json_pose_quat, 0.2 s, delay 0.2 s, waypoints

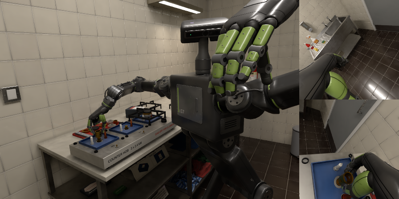R 408 -361 985, 2 4 -100, 94 -34 1, 24, tips 15 27 124, 24 65 126, 6 65 125, -10 43 56, -22 42 51. L 325 427 1301, 0 0 -100, -100 0 0, 96, tips 15 12 123, 21 -106 124, 4 -106 125, -13 -107 122, -28 -104 102. Base. Camera 598 635 1350, -44 -87 -21, -88 46 -6
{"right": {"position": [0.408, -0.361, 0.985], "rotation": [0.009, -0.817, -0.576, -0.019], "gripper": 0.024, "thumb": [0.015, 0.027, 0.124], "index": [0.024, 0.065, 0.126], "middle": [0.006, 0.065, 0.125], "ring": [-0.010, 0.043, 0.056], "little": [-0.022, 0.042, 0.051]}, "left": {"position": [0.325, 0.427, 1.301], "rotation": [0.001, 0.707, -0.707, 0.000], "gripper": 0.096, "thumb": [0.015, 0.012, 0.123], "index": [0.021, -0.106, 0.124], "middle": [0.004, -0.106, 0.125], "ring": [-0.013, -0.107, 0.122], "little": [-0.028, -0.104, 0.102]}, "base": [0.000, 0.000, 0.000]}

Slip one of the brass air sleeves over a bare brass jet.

{"right": {"position": [0.407, -0.361, 0.978], "gripper": 0.009, "thumb": [0.017, 0.044, 0.119], "index": [0.022, 0.056, 0.123], "middle": [0.006, 0.060, 0.123], "ring": [-0.011, 0.042, 0.056], "little": [-0.021, 0.041, 0.051]}, "base": [0.000, 0.001, 0.000]}
